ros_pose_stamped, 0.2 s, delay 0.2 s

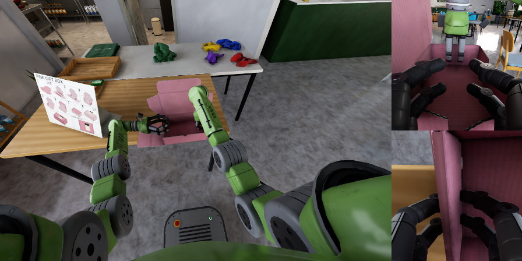R 599 -122 832, 4 -15 -99, -2 99 -16, 3, tips 19 -9 146, 18 9 144, -18 9 145, -18 -9 146. L 587 97 895, 2 -100 -7, -100 -2 0, 28, tips 19 22 147, 18 -22 146, -18 -22 146, -18 22 147. Base. Camera 105 -8 1464, 59 -7 -80, -12 -99 0
right_pose: {position: {x: 0.5988, y: -0.1217, z: 0.8318}, orientation: {x: -0.011, y: 0.997, z: -0.078, w: 0.019}}
right_gripper: {position: 0.0026}
right_thumb: {thumb_x: 0.0188, thumb_y: -0.0094, thumb_z: 0.1463}
right_index: {index_x: 0.0184, index_y: 0.0092, index_z: 0.1445}
right_middle: {middle_x: -0.0184, middle_y: 0.0093, middle_z: 0.1454}
right_ring: {ring_x: -0.0184, ring_y: -0.0094, ring_z: 0.1464}
left_pose: {position: {x: 0.5875, y: 0.0972, z: 0.8955}, orientation: {x: 0.524, y: -0.511, z: 0.487, w: 0.477}}
left_gripper: {position: 0.0282}
left_thumb: {thumb_x: 0.0186, thumb_y: 0.0223, thumb_z: 0.1467}
left_index: {index_x: 0.0184, index_y: -0.0219, index_z: 0.1462}
left_middle: {middle_x: -0.0184, middle_y: -0.0219, middle_z: 0.1463}
left_ring: {ring_x: -0.0184, ring_y: 0.0221, ring_z: 0.1468}
base: {forward: 0.0000, left: 0.0000, turn_left: 0.000}

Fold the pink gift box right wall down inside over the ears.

right_pose: {position: {x: 0.5995, y: -0.1219, z: 0.8311}, orientation: {x: -0.011, y: 0.997, z: -0.079, w: 0.019}}
right_gripper: {position: 0.0000}
right_thumb: {thumb_x: 0.0188, thumb_y: -0.0024, thumb_z: 0.1433}
right_index: {index_x: 0.0184, index_y: 0.0003, index_z: 0.1415}
right_middle: {middle_x: -0.0184, middle_y: -0.0007, middle_z: 0.1415}
right_ring: {ring_x: -0.0184, ring_y: 0.0016, ring_z: 0.1424}
left_pose: {position: {x: 0.5869, y: 0.0930, z: 0.8907}, orientation: {x: 0.524, y: -0.507, z: 0.486, w: 0.482}}
left_gripper: {position: 0.0402}
left_thumb: {thumb_x: 0.0186, thumb_y: 0.0303, thumb_z: 0.1467}
left_index: {index_x: 0.0184, index_y: -0.0309, index_z: 0.1462}
left_middle: {middle_x: -0.0184, middle_y: -0.0355, middle_z: 0.1467}
left_ring: {ring_x: -0.0184, ring_y: 0.0331, ring_z: 0.1458}
